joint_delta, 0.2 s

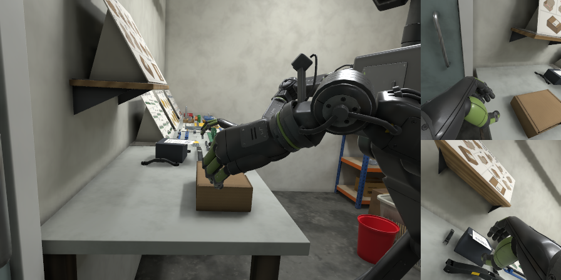R joints 81 73 -123 115 -43 -64 130, 528 -364 950, 78 -11 -61, 61 -8 79, 38, tips 15 20 125, 21 73 125, 4 73 125, -12 73 121, -28 76 109. L joints 32 56 -22 104 82 -57 39, 518 228 1009, 0 -70 -71, -100 0 1, 29, tips 15 -25 124, 21 -68 125, 4 -68 125, -13 -69 122, -27 -71 109. Torso joints 434. Base. Camera 592 681 1144, -7 -98 -19, -100 6 5

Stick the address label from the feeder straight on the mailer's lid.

R495488504485504500505501t500500500m500500501r500500500l500501500 L498502501503501501501500t500500500i500500500m500500500r500500500l500500500 B500500500
